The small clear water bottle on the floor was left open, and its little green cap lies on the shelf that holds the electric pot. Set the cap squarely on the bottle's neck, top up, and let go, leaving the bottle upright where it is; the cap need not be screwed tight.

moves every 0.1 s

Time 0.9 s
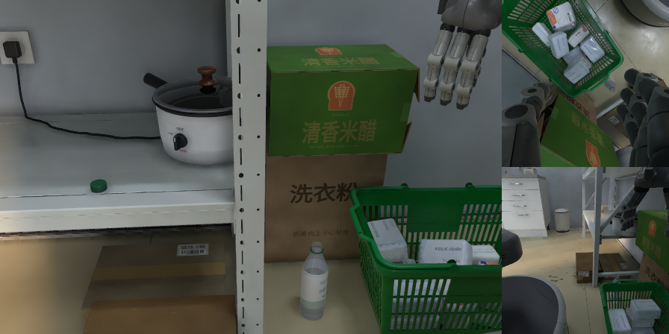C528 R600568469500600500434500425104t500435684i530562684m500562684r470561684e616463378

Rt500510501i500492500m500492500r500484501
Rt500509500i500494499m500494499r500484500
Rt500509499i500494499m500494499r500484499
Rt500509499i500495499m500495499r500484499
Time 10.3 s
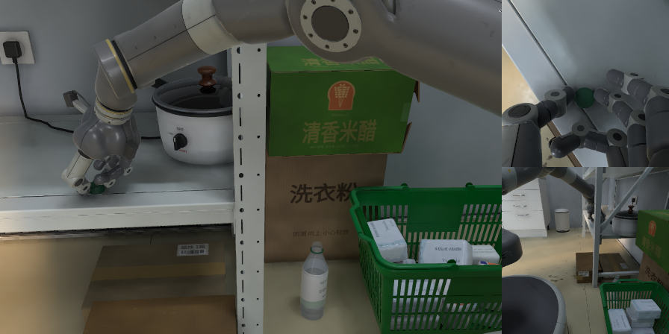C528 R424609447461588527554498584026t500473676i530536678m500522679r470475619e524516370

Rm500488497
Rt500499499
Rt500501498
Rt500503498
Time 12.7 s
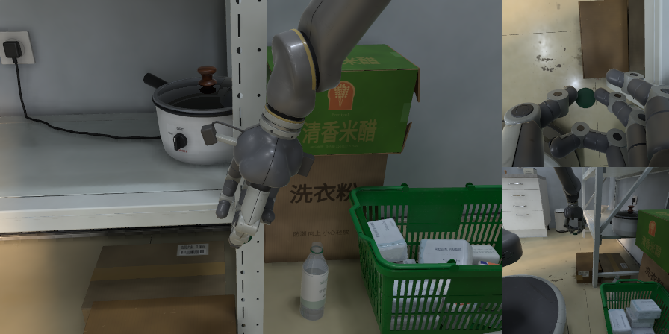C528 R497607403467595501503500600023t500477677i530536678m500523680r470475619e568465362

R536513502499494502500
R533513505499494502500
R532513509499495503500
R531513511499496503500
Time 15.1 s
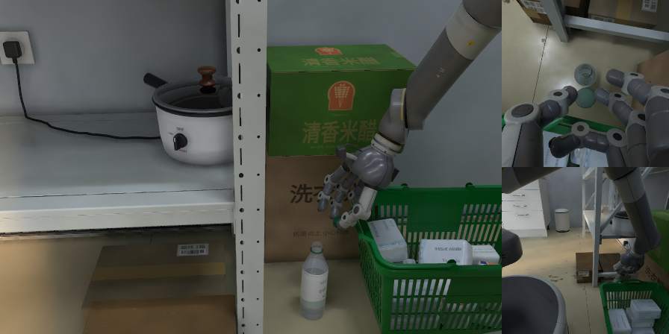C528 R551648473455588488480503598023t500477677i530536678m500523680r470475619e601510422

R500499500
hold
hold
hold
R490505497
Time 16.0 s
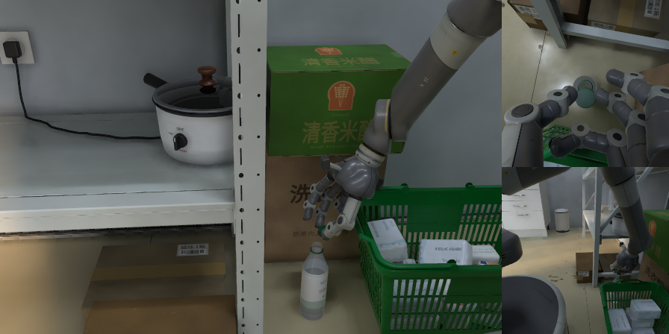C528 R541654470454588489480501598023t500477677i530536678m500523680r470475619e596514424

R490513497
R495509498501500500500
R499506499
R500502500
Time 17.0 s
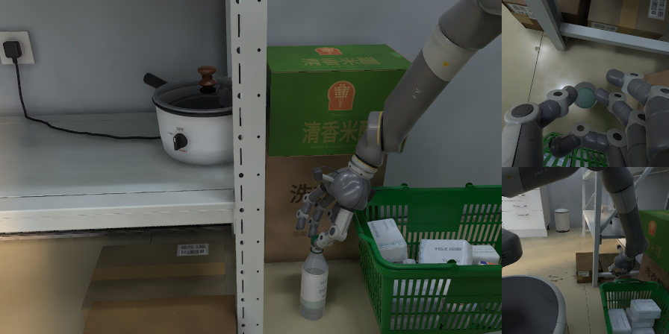C528 R538659470454588490480500598023t500477677i530536678m500523680r470475619e595518425

R500503500
R500504500
R500505501
R500505500
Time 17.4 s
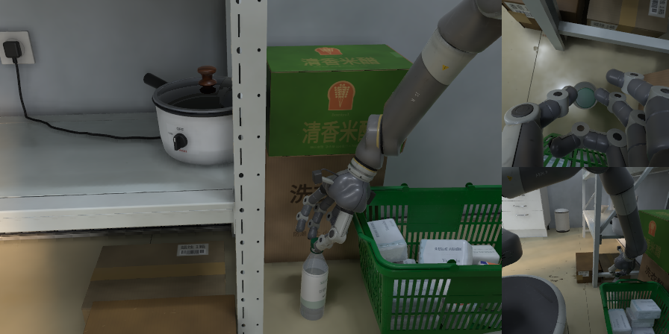C528 R538661470454588491481500598023t500477677i530536678m500523680r470475619e595519425

R500504500
R500503500
hold
hold
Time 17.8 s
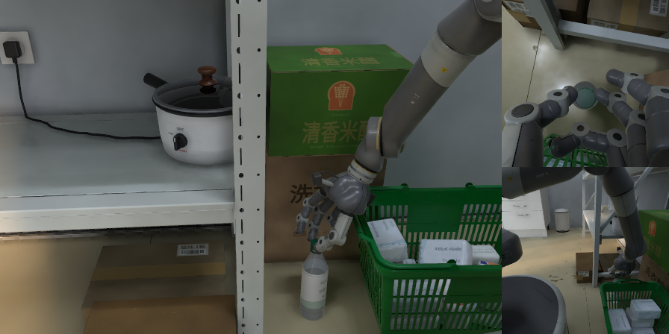C528 R538662470454588491481500598023t500477677i530536678m500523680r470475619e595520426

R500501500t500488500m500510500
Rt500487499m500509500
Rt500488498
Rt500486499m500509500
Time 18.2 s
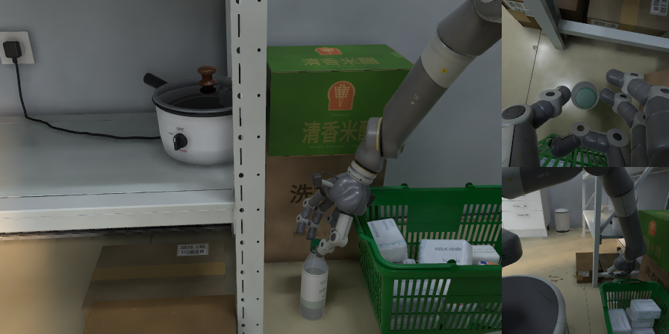C528 R538662470454588491481500598041t500467676i530536678m500531680r470475619e595520426

Rt500489500m500506499
Rt500494500m500504498
hold
Rt500501500
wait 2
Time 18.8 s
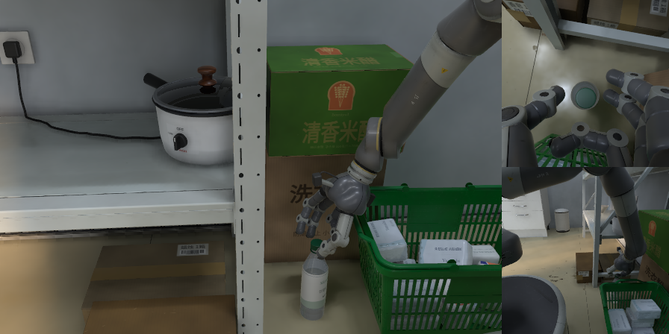C528 R538662470454588491481500598054t500459676i530536678m500536678r470475619e595520426

R502490500
R504478501
R513465503
R522459505
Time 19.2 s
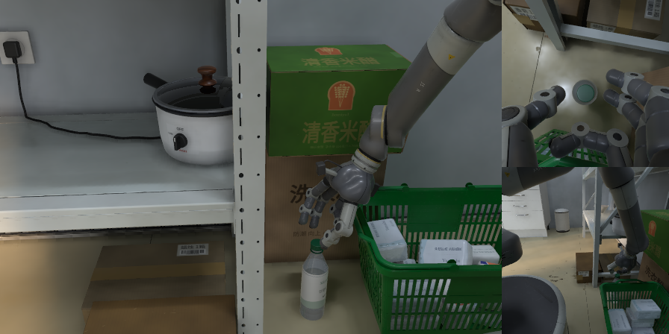C528 R541653470454588491481500598054t500459676i530536678m500536678r470475619e597513423

R527461506
R529469506
R525479505
R519486504
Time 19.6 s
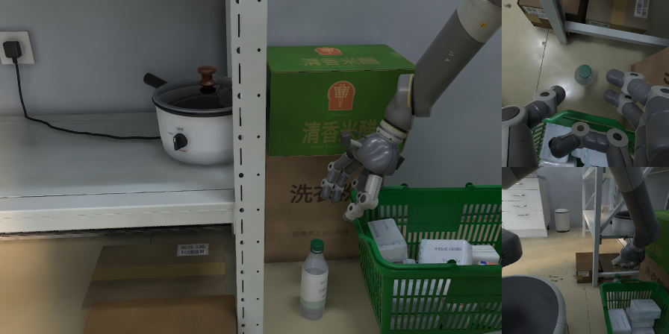C528 R553639473454588491481500598054t500459676i530536678m500536678r470475619e603502419

R509493502
R503498501500500500500
hold
hold
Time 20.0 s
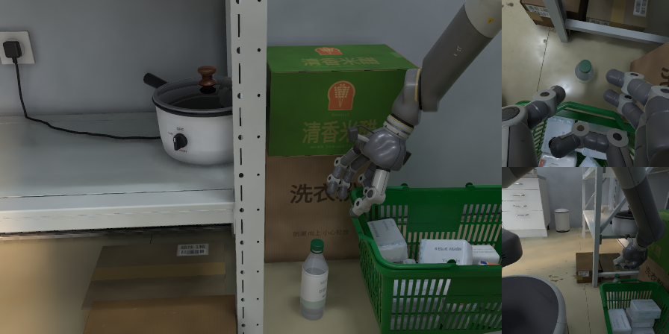C528 R555637474454588491481500598054t500459676i530536678m500536678r470475619e605501418

hold
hold
hold
hold
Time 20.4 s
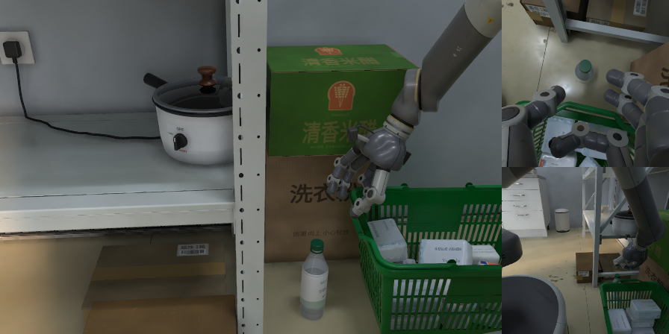C528 R555637474454588491481500598054t500459676i530536678m500536678r470475619e605501418

hold
hold
hold
hold
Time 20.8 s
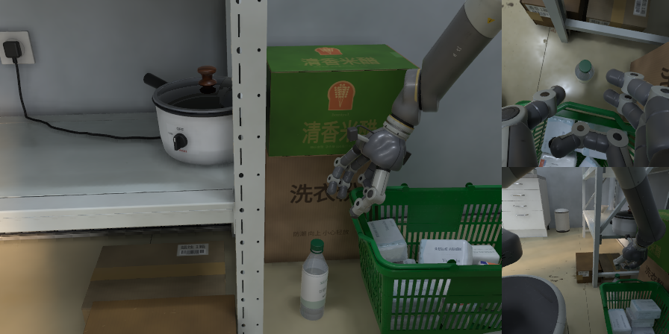C528 R555637474454588491481500598054t500459676i530536678m500536678r470475619e605501418

done
